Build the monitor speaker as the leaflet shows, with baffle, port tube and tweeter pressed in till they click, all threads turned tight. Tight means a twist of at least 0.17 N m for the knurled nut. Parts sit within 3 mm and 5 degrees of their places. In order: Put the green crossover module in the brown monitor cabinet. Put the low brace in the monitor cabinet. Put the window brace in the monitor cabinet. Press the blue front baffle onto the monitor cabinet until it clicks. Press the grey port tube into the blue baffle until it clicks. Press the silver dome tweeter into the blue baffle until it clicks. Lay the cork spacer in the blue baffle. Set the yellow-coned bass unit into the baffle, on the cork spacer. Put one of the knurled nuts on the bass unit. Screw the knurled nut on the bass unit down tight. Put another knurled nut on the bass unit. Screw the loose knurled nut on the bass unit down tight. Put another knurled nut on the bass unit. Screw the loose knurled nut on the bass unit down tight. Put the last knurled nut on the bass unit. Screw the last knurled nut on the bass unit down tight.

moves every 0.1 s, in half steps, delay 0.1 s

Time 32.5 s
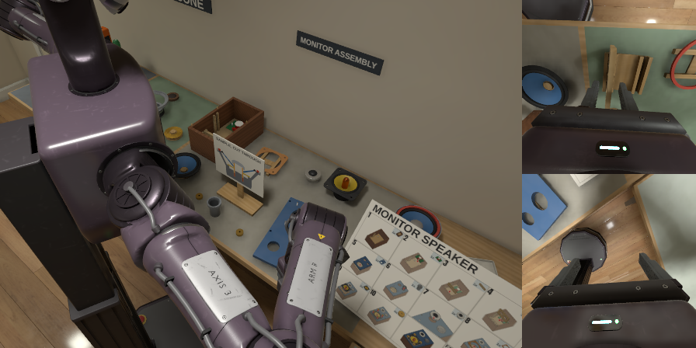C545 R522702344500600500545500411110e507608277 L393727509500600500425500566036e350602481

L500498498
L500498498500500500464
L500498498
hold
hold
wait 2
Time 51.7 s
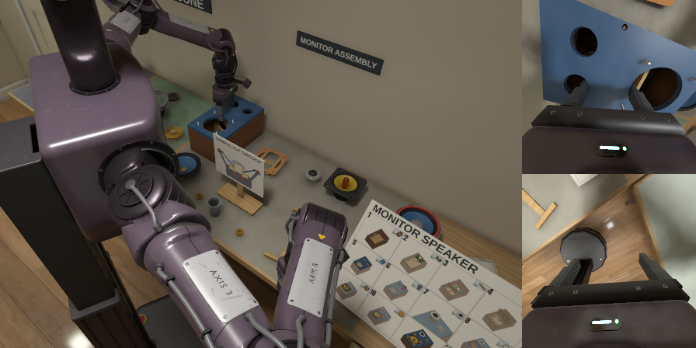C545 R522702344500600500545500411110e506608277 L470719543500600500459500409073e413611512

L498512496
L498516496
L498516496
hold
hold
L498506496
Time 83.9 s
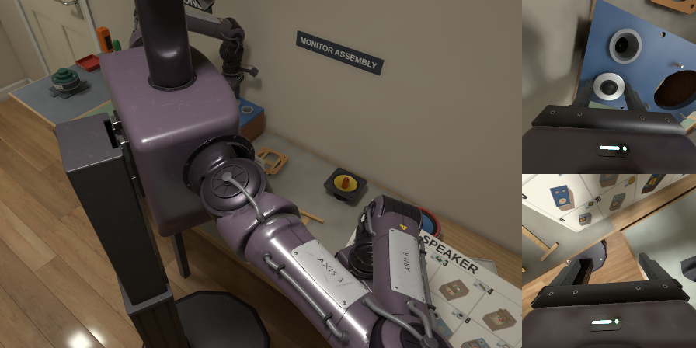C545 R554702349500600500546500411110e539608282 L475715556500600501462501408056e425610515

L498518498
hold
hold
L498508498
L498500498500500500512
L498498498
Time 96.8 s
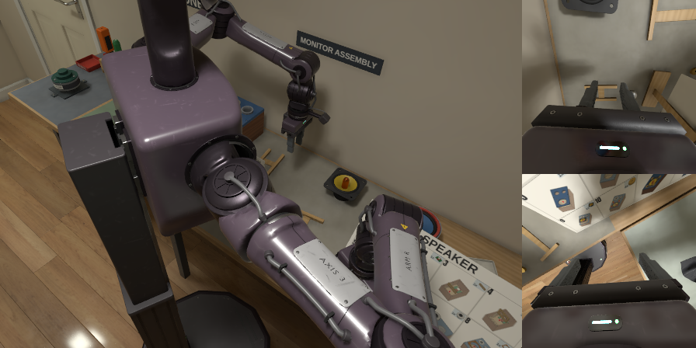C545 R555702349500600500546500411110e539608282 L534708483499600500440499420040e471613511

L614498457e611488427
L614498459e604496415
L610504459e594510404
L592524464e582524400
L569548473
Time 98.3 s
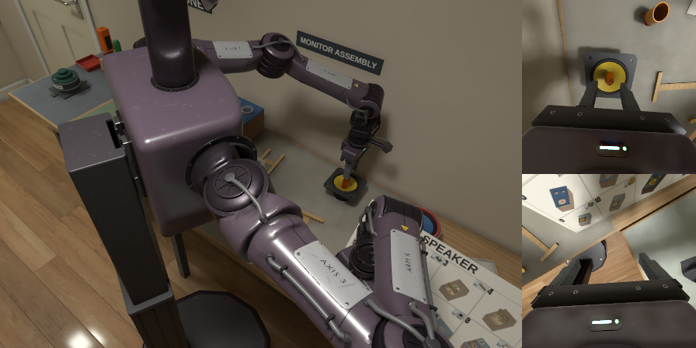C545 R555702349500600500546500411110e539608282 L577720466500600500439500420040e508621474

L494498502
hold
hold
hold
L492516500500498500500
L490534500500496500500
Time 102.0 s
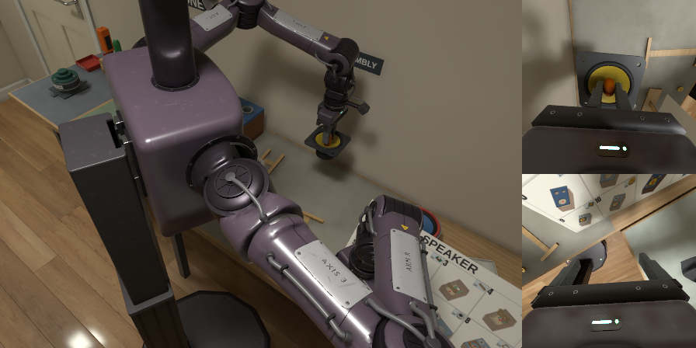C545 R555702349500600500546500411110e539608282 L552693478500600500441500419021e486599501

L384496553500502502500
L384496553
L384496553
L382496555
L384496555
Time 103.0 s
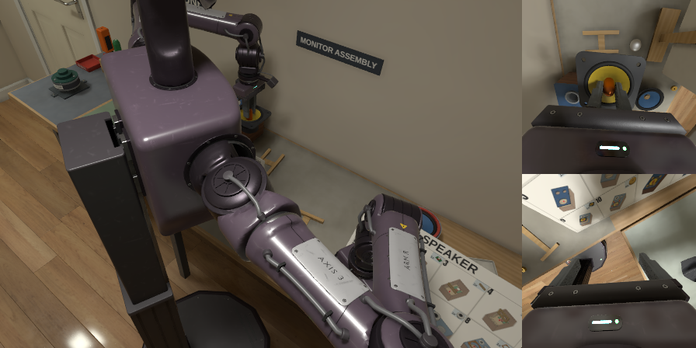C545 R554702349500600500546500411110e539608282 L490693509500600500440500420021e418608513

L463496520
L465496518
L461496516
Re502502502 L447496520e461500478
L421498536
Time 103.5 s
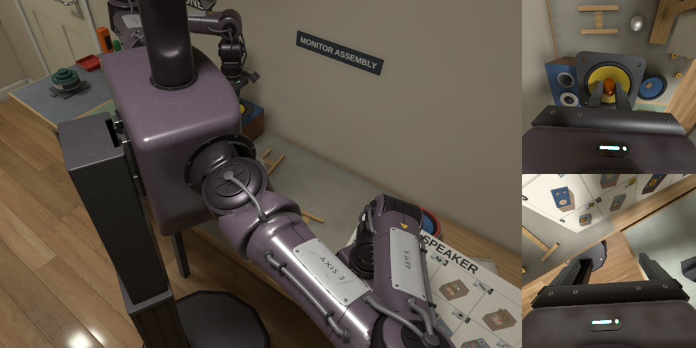C545 R555702349500600500546500411110e539608282 L477694516500600500440500420021e406612508

L412512540
L437540527
L469558513
L492556502500502502500
L502538498
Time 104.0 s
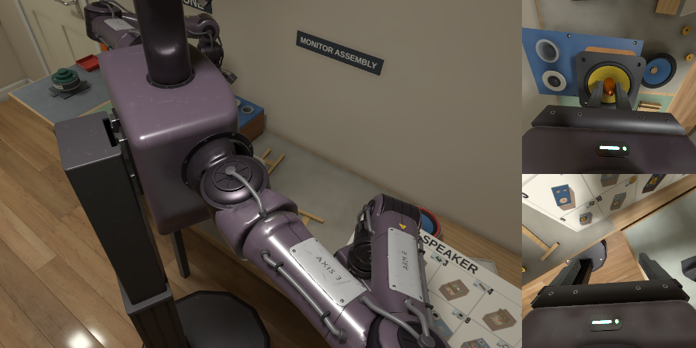C545 R554702349500600500546500411110e539609282 L460702524500600500440500420021e395613500

L502514496
hold
hold
hold
hold
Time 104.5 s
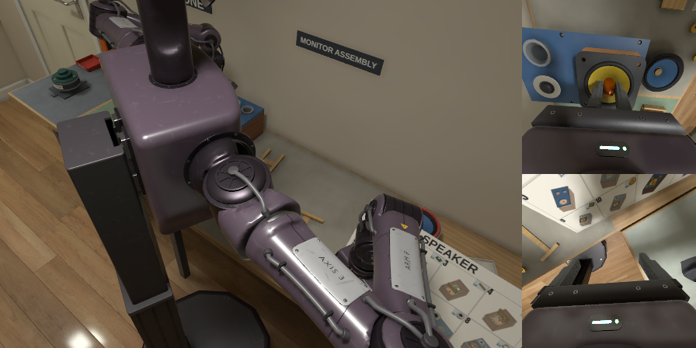C545 R554702349500600500546500411110e539609282 L460708524500600500439500421021e396612501

hold
L500496498
hold
L500494494
L502494494
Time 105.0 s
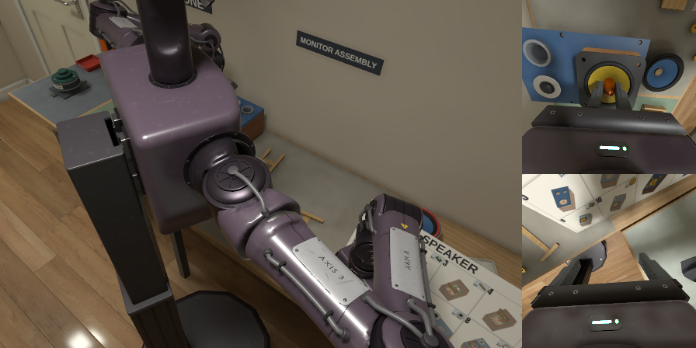C545 R555702350500600500546500411110e539609282 L461708524500600500439500421021e396612501

hold
hold
hold
L500498498
L500502496
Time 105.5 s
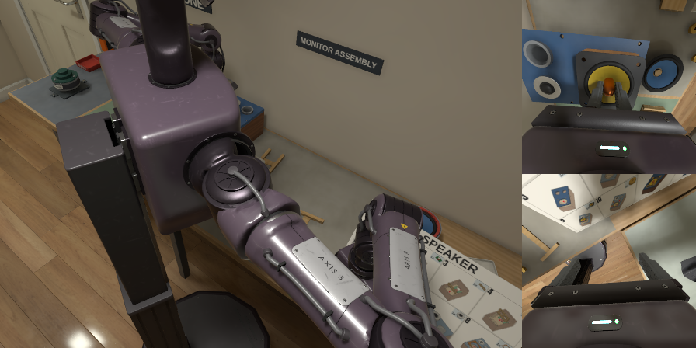C545 R555702349500600500546500411110e539609282 L461708524500600500439500421021e396612502

L500506496
L500506498
L498506498
L498506496
L500506496
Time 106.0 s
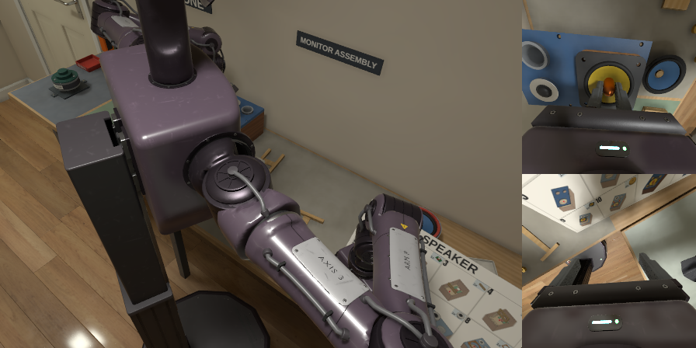C545 R555702349500600500546500411110e539609282 L461711524499600500439500421021e397612502

L500506498
L498506498
L500506498
L500506496
L498506496
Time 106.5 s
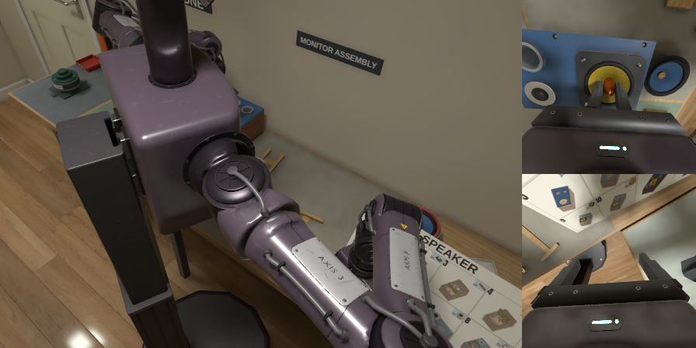C545 R555702349500600500546500411110e539609282 L461714524500600500439500421021e399612503

L498504498
hold
hold
hold
L498498498
L498498498500500498511
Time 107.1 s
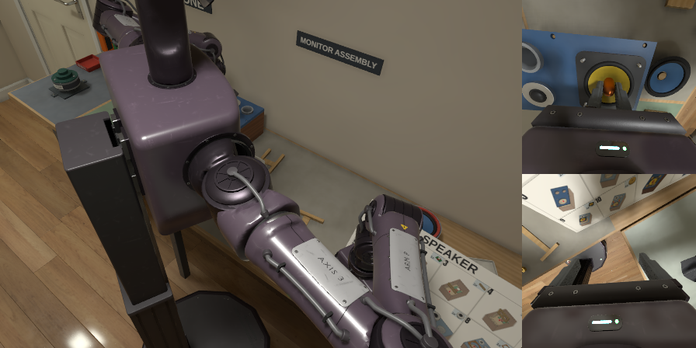C545 R555702349500600500546500411110e539609282 L461715524500600500439500420021e399611504

hold
hold
hold
hold
hold
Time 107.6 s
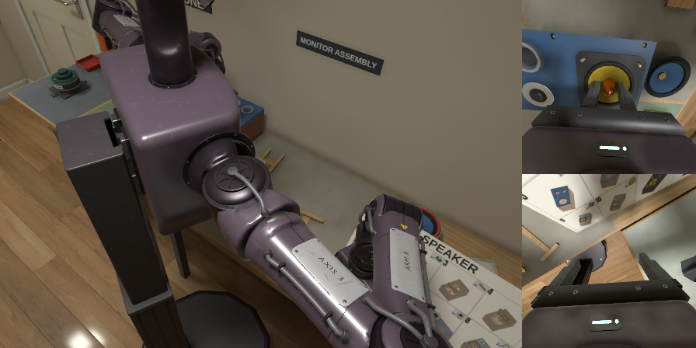C545 R555702349500600500546500411110e539609282 L461715524500600500439500420032e399611503

L500476496
L504454490500498500512
L521442469
L536444444500496502500
L547462430500492502500
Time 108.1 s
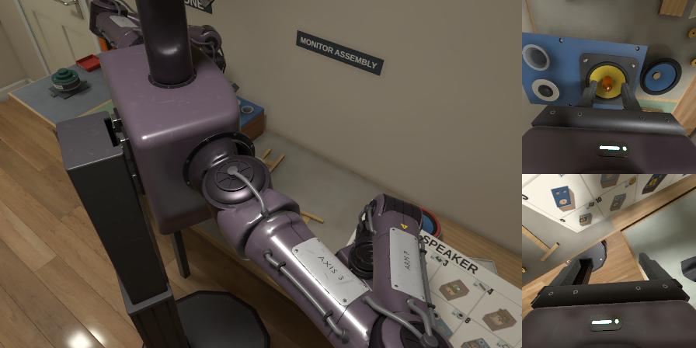C545 R554702349500600500546500411110e539609282 L463707521500600500440500420044e397611502

L549484426500492500500
L539496438500494500500
L526498457500496500500
L511498477
hold
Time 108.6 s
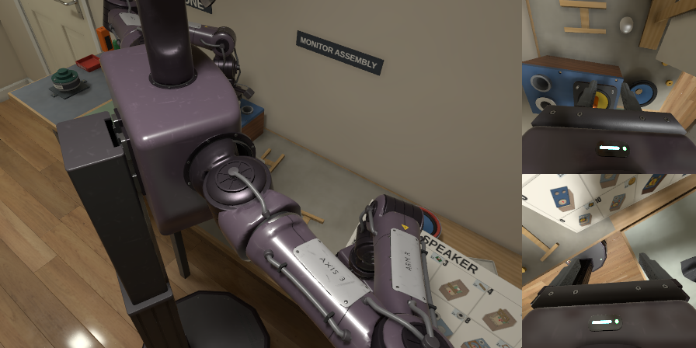C545 R555702349500600500546500411110e539609282 L474702504500600500445500416044e405610507

hold
hold
hold
hold
hold
L500500500
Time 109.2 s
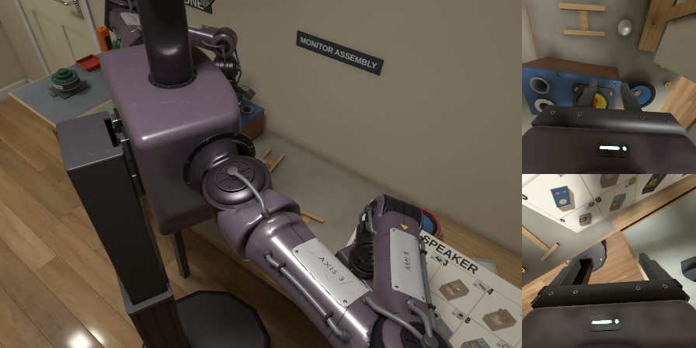C545 R555702349500600500546500411110e539609282 L475702503500600500445500416044e405610507

hold
L498498500
hold
hold
B498501500
B490504500
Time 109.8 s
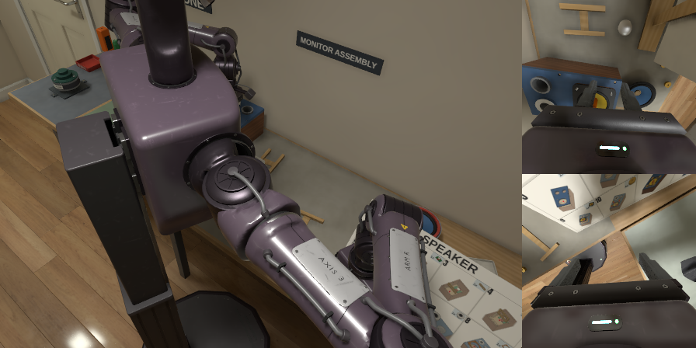C545 R555702349500600500546500411110e539609282 L475702504500600500445500416044e405610507

B479508500
B468512500
B459516500
B452519499
B446521499
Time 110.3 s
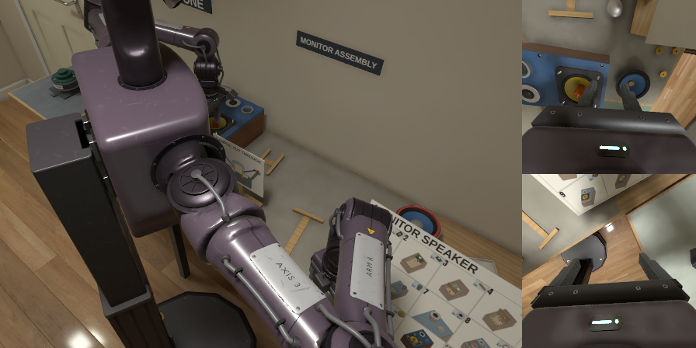C545 R538702347500600500546500411110e524609280 L458702501500600500445500416044e390610505

B443522500
B441523500
B441523499
B443522499
B448520500
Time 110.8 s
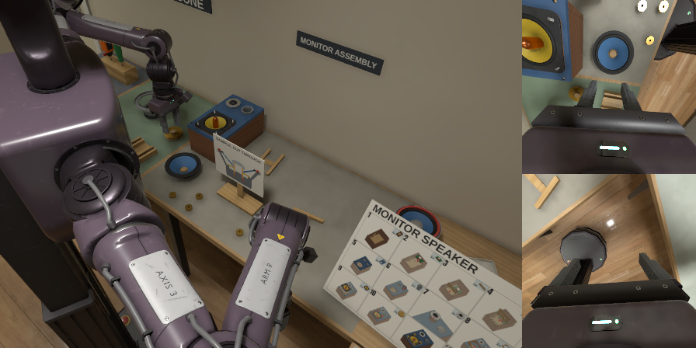C545 R503702343500600500546500411110e491609276 L424702498500600500445500417044e358610502

B454518500
B461515500
B470512500
B480508500
B490504499
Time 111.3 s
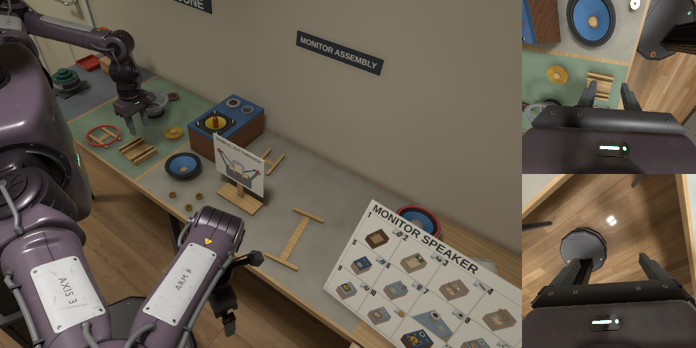C545 R479702341500600500546500411110e465609274 L399702495500600500445500417044e332610500

hold
hold
hold
hold
hold
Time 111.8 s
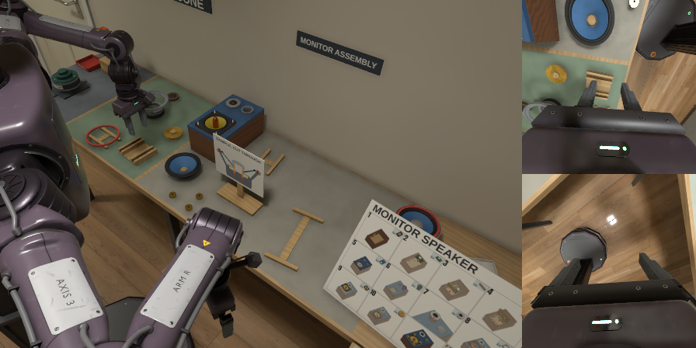C545 R479702341499600500546500411110e463609274 L400702495499600500445500417044e330610500

hold
hold
hold
hold
L517500485
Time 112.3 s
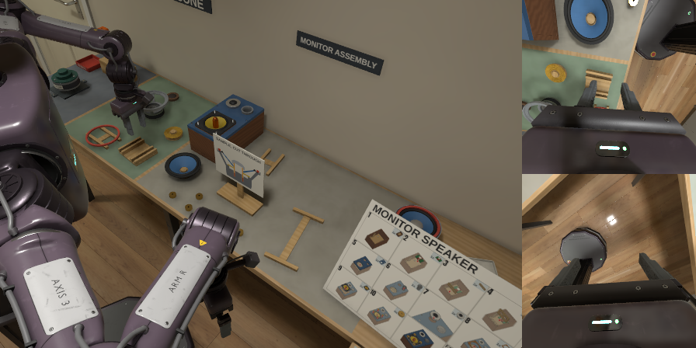C545 R478702341500600500546500411110e462609273 L399702495500600500445500417044e329610499

L535498468
L556498451
L573500437
L585500428
L591500424
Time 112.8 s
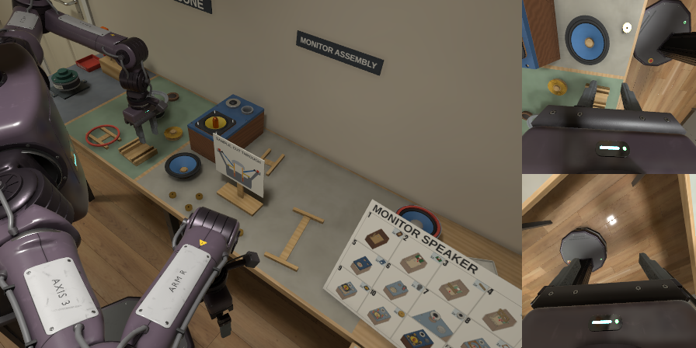C545 R478702341500600500546500411110e462609273 L413702483500600500445500417044e345610506

L593500424e639496512
L591500424e636494498
Re504498502 L591498422e637486482
L591498422e635486468
L591500424e626490456
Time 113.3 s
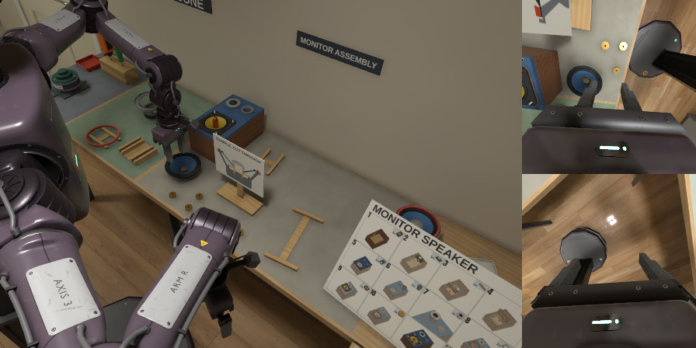C545 R478702340500600500546500411110e462609273 L439702462499600500445500417044e383608506

L593500424
L593500424e609492437
L589500426e601490427
L589498426500500498500e591494422
L591502424
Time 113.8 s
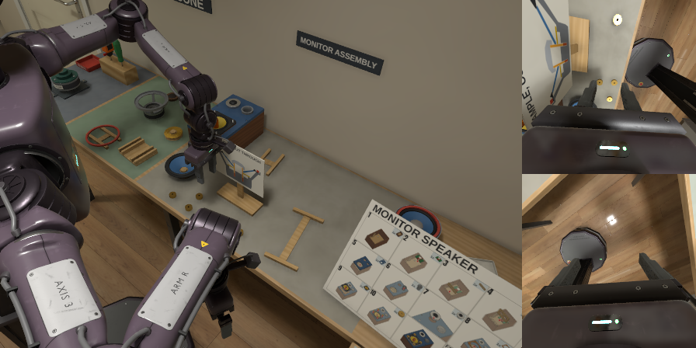C545 R478702340500600500546500411110e462609273 L465703441499600500445500417044e414606490

L587514428
L579530434
L560564451
L535594472
L512602489
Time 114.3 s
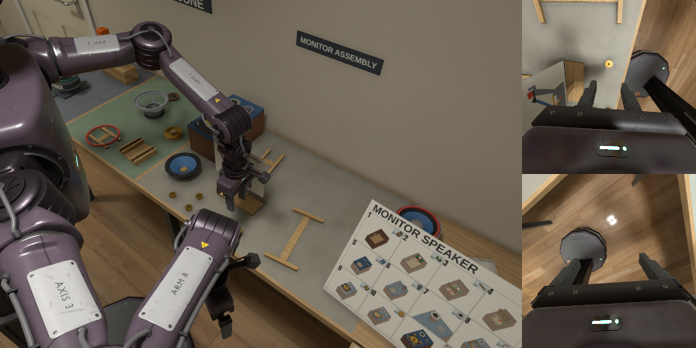C545 R478702340500600500546500411110e462609273 L486714423499600500445499417044e433612467

L500596502
L494574504
L496550502
L498524502
L496506502
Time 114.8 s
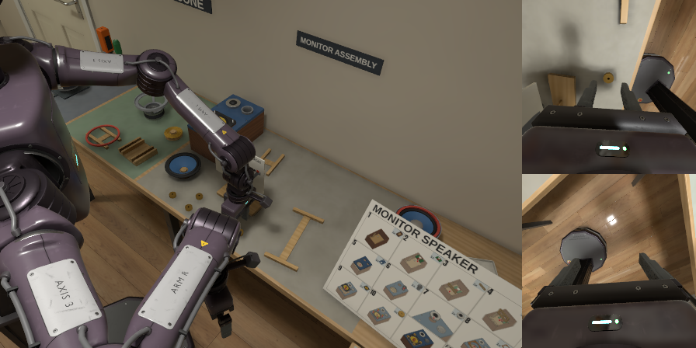C545 R478702340500600500546500411110e462609273 L487734422499600500445500417044e434625458

hold
hold
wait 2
L496498502
L494498502
hold
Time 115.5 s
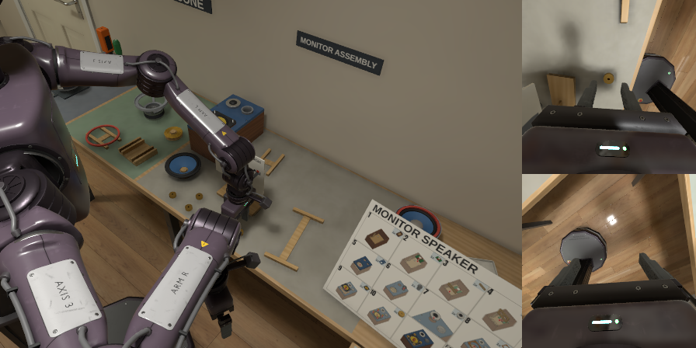C545 R478702340500600500546500411110e462609273 L487734423500600500445500417044e434626458

hold
hold
L498514502
L498530502
L496536500
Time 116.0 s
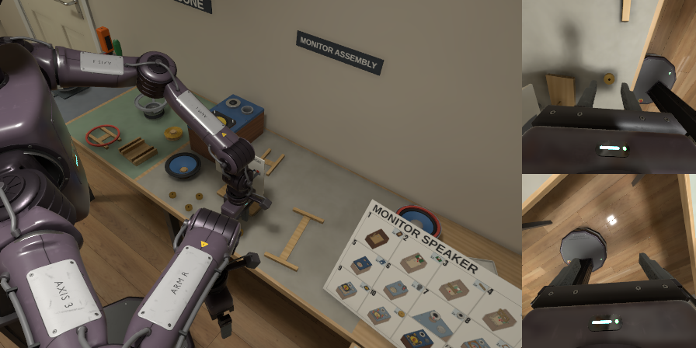C545 R478702340500600500546500411110e462609273 L487737423500600500445500417044e434626458

L498534500
L498532500
L496524502
L496512502
hold
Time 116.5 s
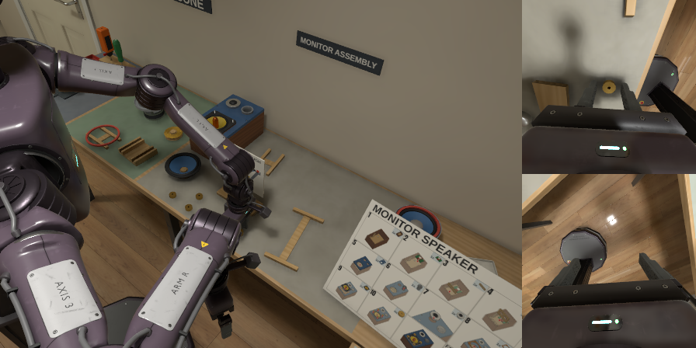C545 R478702340500600500546500411110e462609273 L487745423500600500445500417044e434632453

L496498500
L496498500500500500469
hold
hold
hold
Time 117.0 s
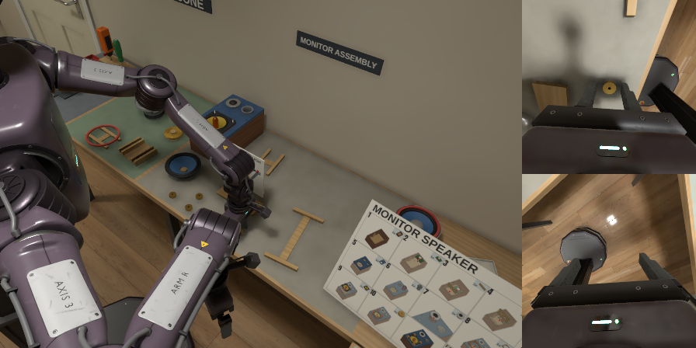C545 R478702340500600500546500411110e462609273 L487745423500600500445500417039e434633453

hold
hold
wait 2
L496476500
L496448500
L498418502
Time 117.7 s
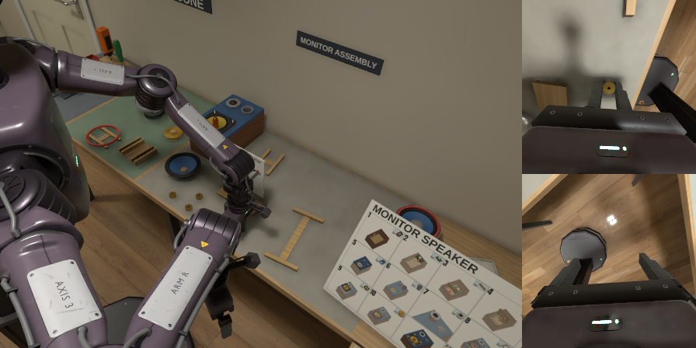C545 R478702340500600500546500411110e462609273 L487744423500600500445500417022e434632454

L496396502
L496382502
L496376502
L496374510
L495378524e489410525
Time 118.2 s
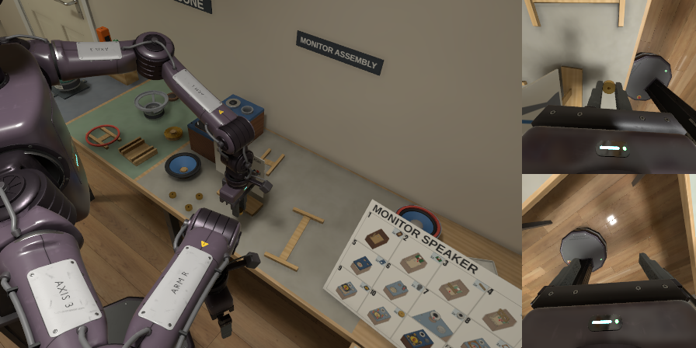C545 R478702340500600500546500411110e462609273 L487715423500600500445500417022e434615464

L492384544500498500500e481402525
L489390561500496500500e469410531
L487396571500496502500e463418530
L487404579500496502500e459422524
L488418589500494500500e455434524
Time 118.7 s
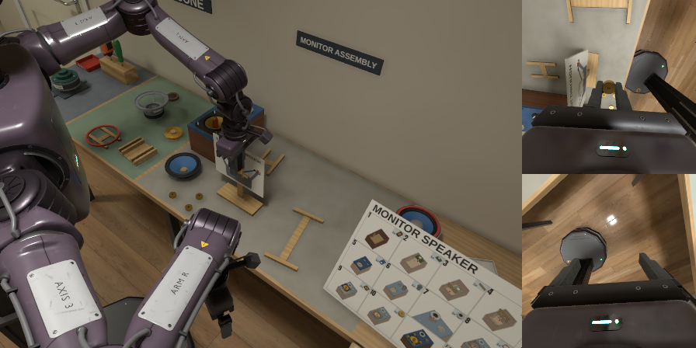C545 R478702340500600500546500411110e462608273 L486684436500600500447500415022e426590474

L487436603500494500500e455456530
L485468615500494500500e460482536
L483500621500494500500
L483528619500494500500
L485546615500494500500
